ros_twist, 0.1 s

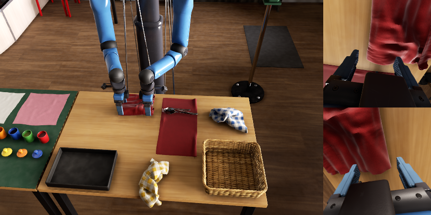R 392 -96 43, 0 0 -100, 100 0 0, 84. L 391 55 42, 0 0 -100, -100 0 0, 80. Base. Camera 1457 268 1156, -69 -9 -72, -10 99 -3

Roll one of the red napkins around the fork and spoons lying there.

right_twist: {linear: {x: -0.014, y: -0.003, z: -0.062}, angular: {x: 0.00, y: 0.00, z: 0.00}}
right_gripper: {position: 0.084}
left_twist: {linear: {x: -0.003, y: 0.000, z: -0.065}, angular: {x: 0.00, y: 0.00, z: 0.00}}
left_gripper: {position: 0.080}
cmd_vel: {linear: {x: 0.000, y: 0.000}, angular: {z: 0.00}}
